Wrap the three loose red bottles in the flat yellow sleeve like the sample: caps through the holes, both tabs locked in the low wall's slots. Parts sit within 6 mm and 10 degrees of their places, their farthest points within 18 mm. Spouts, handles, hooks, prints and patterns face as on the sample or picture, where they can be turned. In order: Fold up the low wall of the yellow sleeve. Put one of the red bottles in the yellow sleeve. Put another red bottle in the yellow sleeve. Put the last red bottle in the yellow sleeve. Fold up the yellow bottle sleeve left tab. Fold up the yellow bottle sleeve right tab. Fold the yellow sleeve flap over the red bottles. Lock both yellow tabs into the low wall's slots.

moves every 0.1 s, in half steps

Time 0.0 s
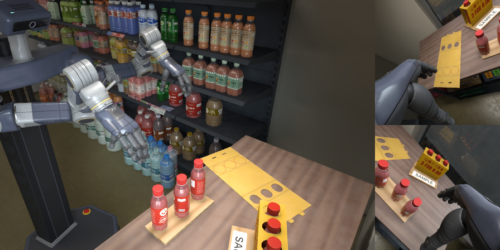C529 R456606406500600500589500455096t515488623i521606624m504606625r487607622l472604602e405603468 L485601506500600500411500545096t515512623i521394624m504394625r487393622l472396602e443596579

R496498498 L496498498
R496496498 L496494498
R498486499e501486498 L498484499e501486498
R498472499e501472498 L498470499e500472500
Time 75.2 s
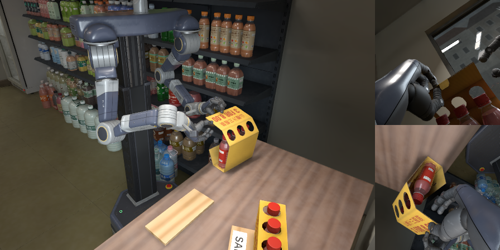C529 R522631485578500563492599509024t515527624i523566626m506566625r490540566l478539559e421636483 L540630511561523424486597518000t518458605i519445607m506455563r490457556l478458551e467620617

hold
R501500503500500500500t500504500i500495500m500496500
R509502509505500504500t500505500i500494500
R519502517510502507500i500494500m500495500
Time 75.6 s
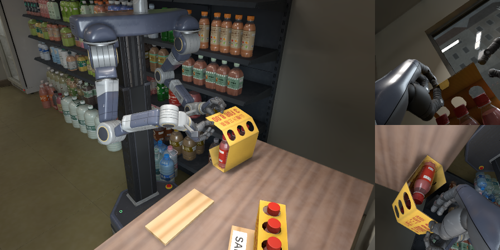C529 R524632486578500563490599512016t515531624i524561626m506563625r490540566l478539559e422636482 L540631511561524424485597519000t518458605i519445607m506455563r490457556l478458551e467620617

R523502522508502506500t500504500i500494499m500495500
R523502522505500504500t500504500i500494499m500495500
R517500516t500504500i500495500m500495500
R508498510t500504500i500496500m500495500
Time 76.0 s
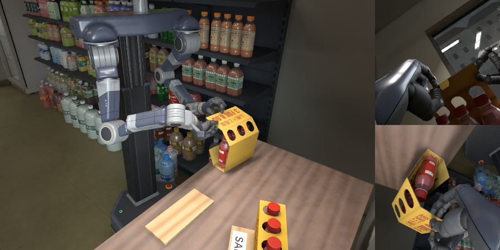C529 R528632489578500562488598515005t515536624i524555625m506557625r490540566l478539559e425635481 L540631511561524424485597519000t518458605i519445607m506455563r490457556l478458551e467620617

R502500505t500504500i500496500m500495500
Rt500504500i500499500m500495500
R499498502t500504500m500496500
Rt500504499i499497499m500498499
Rt502515494i498491497m499493496r500501498l500500498
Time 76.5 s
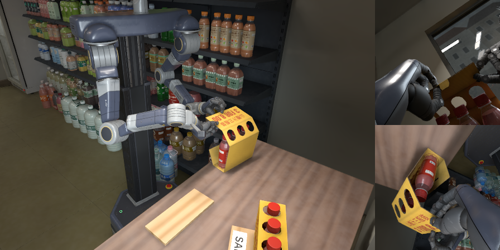C529 R528632490578500562488598515000t515539625i524554626m506553626r490540566l478539559e425635481 L540631511561524424485597519000t518458605i519444607m506455563r490457556l478458551e467620617

Rt503526488i497486494m499487492r500500497l501500497
Rt504528486i496485493m499485491r500500497
Rt503528486i495484493r500500497l501501497
Rr500500497 Lt501492496i502510493
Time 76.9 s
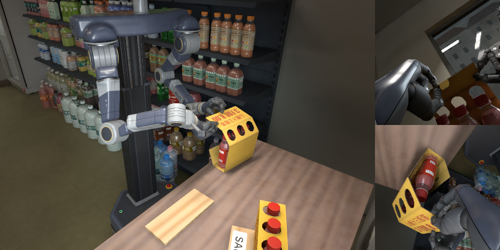C529 R529632490578500562488598515000t514541624i520552625m504553625r490540562l479540556e425635481 L540631511561524424485597519000t518458605i519444607m506455563r490457556l478458551e467620617

Ri500483493r500500497l500500498 Lt501497499i501504498
Rt506528486i503483492r500500497l500500498 L497500501t500501500i500499500
Lt499502500i498498500
Rr500501497l500501498 Lt500504500i499497500
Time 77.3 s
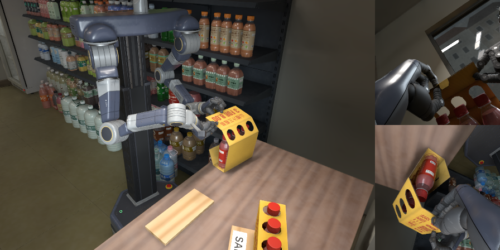C529 R529632490578500562488598515000t513541624i519552625m503552625r490540559l479540553e425635481 L540631511561524424485597519000t518459605i520443607m506455563r490457556l478458551e467620617

Lt500505500i499496500
Rt505528486i500484493l500501498 L498498504t500511501i498489501m500501505r500502504l500501504
L490494513i498492501m500502507r500501504l500501503
R497500501498500499500t504528486r499501499l500501499 L479490528t499508501m500502507r500502507l501502506
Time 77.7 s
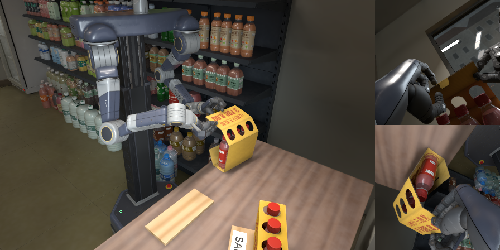C529 R529632490578500562488598515000t513541624i517552625m503552625r490541557l478541551e425635481 L539630512561524424485597519008t518469606i517434608m506457567r490459559l478459553e467619618

R491506509492500494500i502483492 L466494541m500500506l501501503
R485512519486500487500 L459504552502500501500m500499504r500500503l500500503
R481520522482500485500i500484492r500502499 L461530552505500504500m500499503r500500502l500500502
R481526522482500487500i497487494m502487493 L469558548506500505500r500500502
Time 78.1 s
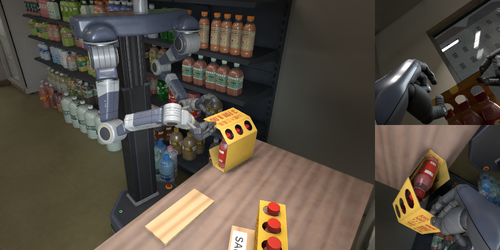C529 R526635493578500562495600506000t515540624i525550625m503551624r490542556l478542551e421638488 L531633523560526425483596521012t517472606i517433608m506457573r490459564l478460558e462609624

R485532518482500485500i495490495 L480576535508500506500
R490536513481500485500 L488586521508500506500r500500501l501500501
R492538507475500482500 L500588504508500506500r500500501
R496538505474500479500t504530486i497488495m502486492 L507586494508500506500
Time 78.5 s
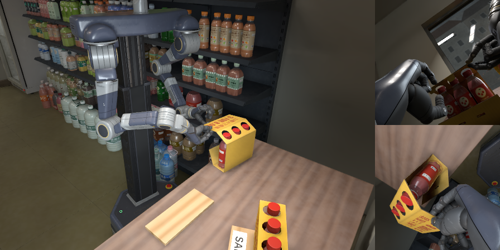C529 R524642496578500562508599490000t513540624i522550625m502552625r490543555l478542551e416641501 L528651528559533426479594526013t517473606i517433608m506457574r490460566l479461559e463611623

R497534501474500479500 L509582489508500506500
R500530500474500479500 L510574487508500506500
R501526498475500482500 L507556490506500505500
R501520498479500484500 L502536495
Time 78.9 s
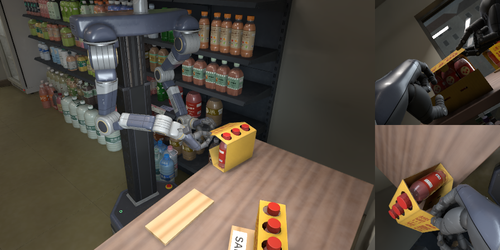C529 R524648496578500563521594473000t514540624i522550625m509552625r490543555l478542551e412641513 L530666525558539428476592531013t517473606i517433608m506457574r490460566l479461559e467619618

R500510500 L501518498501500503500
R499502502497502497500
hold
R500500500500500500500
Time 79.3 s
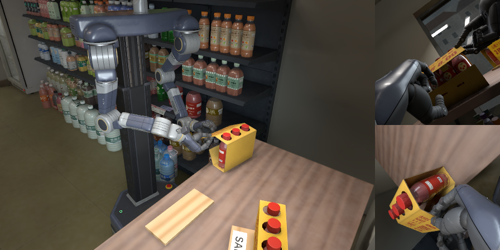C529 R524650496579500562527590466000t514540624i522550625m509552625r490543555l478542551e411641516 L531670525557540429475591531013t517473606i517433608m506457574r490460566l479461559e468620617

hold
hold
R500502500489500491500t504530485 Lt500495500i501505500
R501506498477500483500
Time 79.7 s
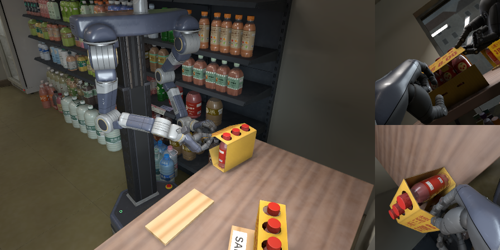C529 R524651495578500562529588463000t514540624i522550625m509551625r490543555l478542551e411641517 L531670525557541429474591531011t517472606i517434608m506457574r490460566l479461559e468620617

R502508496469500477500 Li500505500
R504508495466500473500e496492542 Li500505500
R504510495465500471500t504530485m496485491 Lt500499500i500505500
R504510495465500471500 L501500498t500499500i501504500
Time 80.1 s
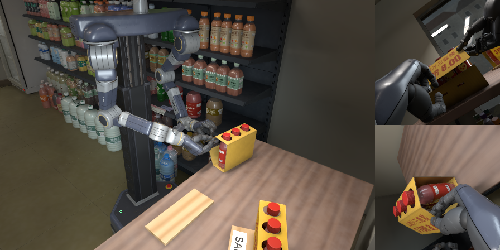C529 R525653494578500562545569444000t514540624i522551625m508551625r490543555l478542551e410639525 L530670525557540429474591531003t517467606i518441608m506457574r490460566l479461559e468620617

R504510495464500473500 L507498490t500497500
R504508495464500473500i498486493m498487492 L513494482t500497500
R504506495465500471500 L521492474
R504506495464500473500 L526492468t500499499i500503499
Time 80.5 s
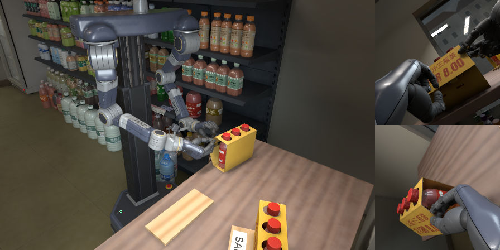C529 R526655493578499562557542429000t516540624i527551625m508550624r490543555l478542551e409639528 L533669521557540429475591531000t517464606i519443608m506457574r490460566l479461559e469622615

R504506495467500476500t502530485i494488495 L527490466t500499500i500501500
R504504495472500479500 L526490468t500499499i500502499
R501502498484500486500 L521492474t501496498i501504498m500500497r500500497l500500498
Ri494486494 L515492481t500499500i500499500m500500501r501500500l500500501
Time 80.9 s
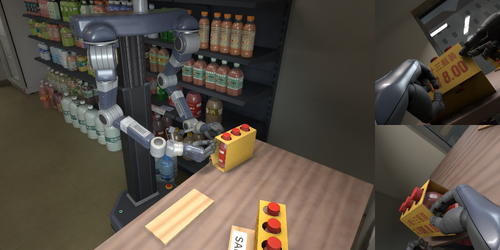C529 R527656492578499562561519423000t517540624i526553626m508550624r490543555l478542551e410639527 L539667514557540429475591531000t518463605i519446607m506457573r490460565l479461559e472626611

L507496490t500500501m500500501r500500501l500500501
hold
Ri496483492
hold
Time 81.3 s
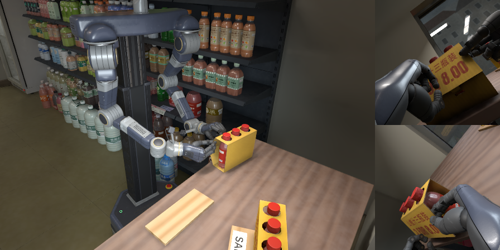C529 R527656492578499562561519423000t516540624i523553626m508550624r490543555l478542551e410639527 L540666513557540429474591531000t518462606i519444607m506457574r490460566l478461560e472626611

hold
hold
R501498498492500494500 L507506490
R501496498483500488500 L515512481
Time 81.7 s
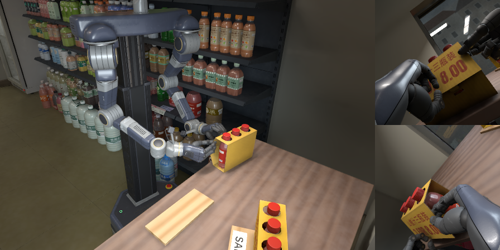C529 R527656492578499562562514423000t516540624i522553626m508549624r490543555l478542551e410639527 L541667511557540428475591531000t518462606i519443607m506457574r490460566l478461560e473627610

R503498497483500488500 L515510482
R504500495487500490500 L509506489
R503500497487498490500 L506506492
R501500498487498490500 L505506494
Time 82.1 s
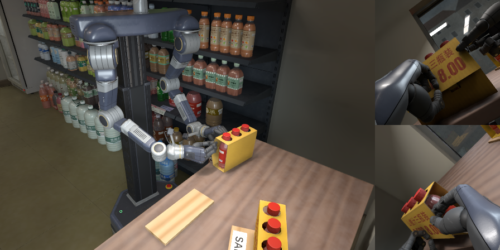C529 R528656491578500563563501422000t516540624i522553626m508550624r490543555l478542551e411640524 L544669509557540428475591531000t518462606i519443607m506457574r490460566l478461560e475630607

R501500498487500490500 L505504494i499500501
R502500496489500491500 L505504494
R501502498492500494500 L502504495
R500504500495500496500 L502504496
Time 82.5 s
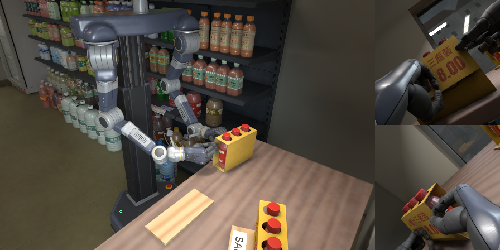C529 R528656490578500562562492422000t516540624i522553626m508550624r490543555l478542551e412640521 L545670507557540429474591531000t518462606i518443608m506457574r490460566l478461560e476631606

R500504500495500496500 L501504498
R500502500494500495500 L501504498
R499500502492500494500 L501502498
R497500501492500494500t501529485m497489493 L501500498
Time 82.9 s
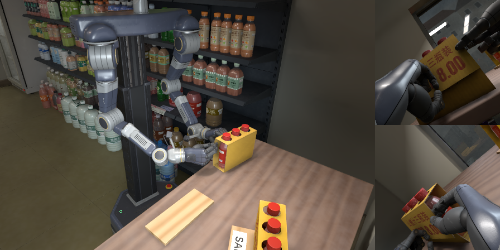C529 R528657490578499562562486422000t516540624i522553626m508549624r490543555l478542551e412640519 L545671507557540429475591531000t518463606i518443608m506457574r490460566l478461560e477631605

R499498502494500495500 L502500496
R500498500494500495500m498490494 L502500496
Rt501529486m501493497
Rm502494497
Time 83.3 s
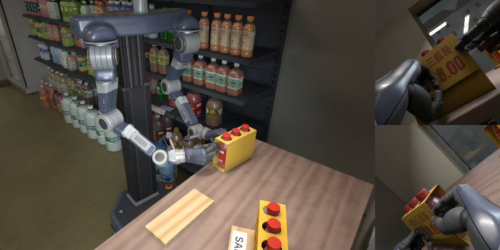C529 R528657490578499562561481423000t515541624i522554626m505550625r490543555l478542551e412641518 L545671506557540429475591531000t518463606i518443608m506457574r490460566l478461560e477631604

hold
Rm499491495
R498498504498500499500 L500500500
R498498504494498495500 L501500498
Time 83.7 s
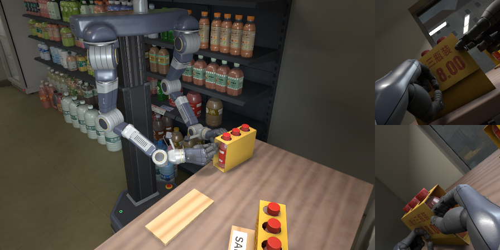C529 R528657490578499562561480423000t515541624i522554626m505550625r490543555l478542551e412641518 L545671506557540428475591531000t518463606i518443608m506457574r490460566l478461560e477632604

R498498504488498492500 L503500497
R499498502492500494500t501528486i497482492m500492496 L503500497
Li500499500
Rt499529485i496485493m500493496
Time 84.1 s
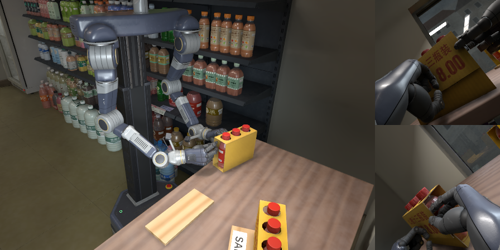C529 R529657490578500562560476424000t519539624i528553626m505547624r490543555l478542551e412641516 L546671506557540428475592531000t518463606i519443608m506457574r490460566l478461560e477632604

Ri494490496m500497498
Rt498523490i496492498m500498499
R497496503506502505500t500507498i500496499m500498499
R497496503515502511500t501498500i501499499m500499499
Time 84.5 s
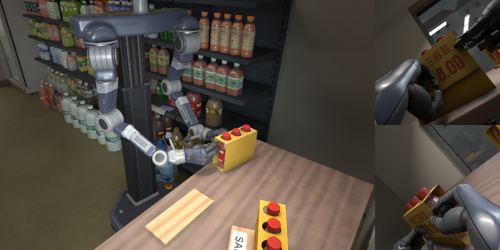C529 R528657490579500562560480423000t518539625i526554626m505549624r490543555l478542551e412641518 L546671506557540429474591531000t518463606i519443608m506457574r490460566l478461560e477632604

R498496504520504514500t501497500i502502499m500501499
R498498504521504516500t501497500m500502500 L497500501
R497500503521506516500t501496500i502504500m500504500 L491500509
R494500499518506513500t499495500i499506500m500509501r500498504l500498503 L485498519
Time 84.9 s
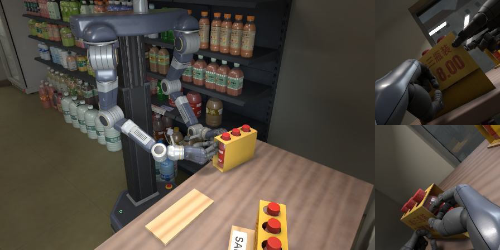C529 R528657490581499559559500419005t518534625i528558626m505553624r490543556l478542551e411640524 L545671507557541429474591532000t518463606i519443608m506457574r490460566l478461560e477632604

R484500493511502509500t498498500i498504500m501511501l500499503 L477498531
R470500484503500503500t497500500i497502500m501506501r500498507l501498506 L473498536
R467500481i497500500r500500504l501499504 L476498533
R469500481r500500502l500500503 L483498523
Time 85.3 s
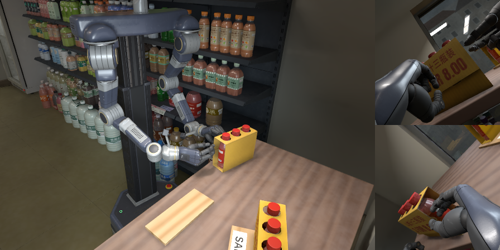C529 R522657487581500558558504419012t515533625i525561626m506560625r490541562l478540557e411639528 L540671514557541429474591531000t518463606i519443608m506457574r490460566l478461560e474628609

R481500489r500500502l500500502 L491500511
hold
Rr500500502
R500498500r500500502l501500501
R497498501t500496500i500504500m500504500 L499500502t500505500i500496500
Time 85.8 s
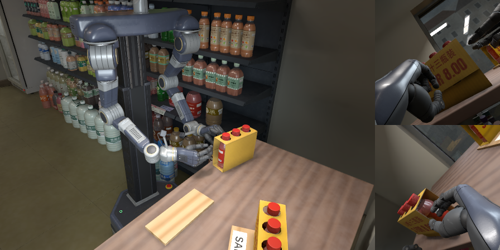C529 R521657486581500558558503419012t515533625i524561626m506560625r490541565l479540559e411638529 L539671515557541429474591531000t518463606i519443608m506457574r490460566l478461560e473627610

R489494504504500502500t500488500i500512500m500512500r500499501 L495500506t499513500i498487500
R476490509508500506500t500480500i499517500m500518500l500499501 L490500513t499519501i498484500
R460484515514500508500t500480500i500519500m500519500 L485498519t498515501i498485500
R450482519518500513500 L482498525
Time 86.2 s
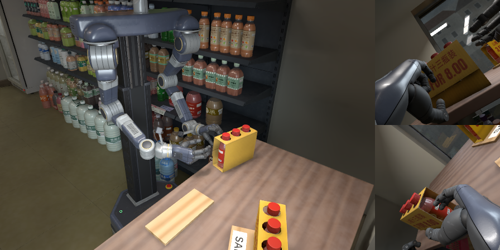C529 R515654488581499558558513419053t515513625i524581626m506581625r490540566l479539560e409636535 L537671518557541429474591532025t516481607i516425608m506457574r490460566l478461560e472626611

R444480521520500514500e491474558 L481498527t499503500
R447480520518498513500e492476551 L482500525
R460486515513498510500 L487500518
R473492510508500506500 L492500512
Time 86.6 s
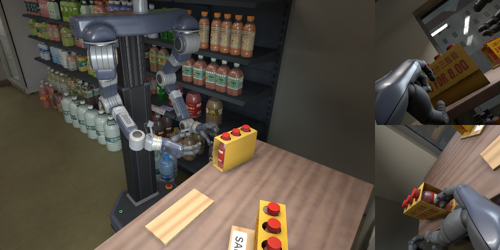C529 R505651491581500558556528422060t515509625i524584626m506584625r490540566l479539560e407631546 L534671523557540429474591531028t516483607i516423608m506457574r490460566l478461560e470623614

R487496505505500502500 L496500505
hold
hold
hold
hold
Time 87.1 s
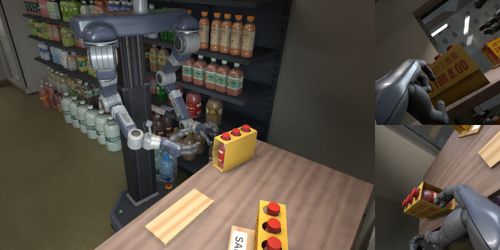C529 R504651492581500558556529422060t515509625i524584626m506584625r490540566l479539560e407630548 L533671523557540429474591531028t516483607i516423608m506457574r490460566l478461560e470623615

R501498498
hold
hold
hold
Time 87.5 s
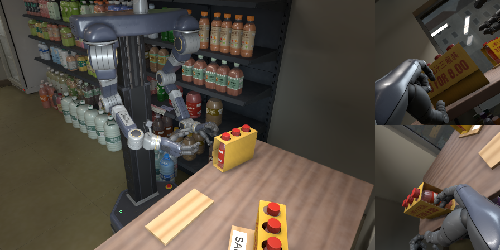C529 R504650491581500558556529422060t515509625i524584626m506584625r490540566l479539560e407631547 L534671523557540429474591531028t516483607i516423608m506457574r490460566l478461560e470623615

hold
hold
hold
hold
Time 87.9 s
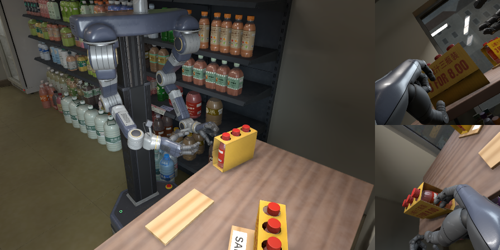C529 R504650491581500558556529422060t515509625i524584626m506584625r490540566l479539560e407631547 L534671523557540429474591531028t516483607i516423608m506457574r490460566l478461560e470623615

hold
hold
hold
hold
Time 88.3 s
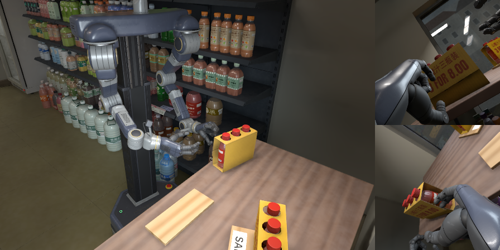C529 R504650491581500558556529422060t515509625i524584626m506584625r490540566l479539560e407631547 L534671523557540429474591531028t516483607i516423608m506457574r490460566l478461560e470623615

done
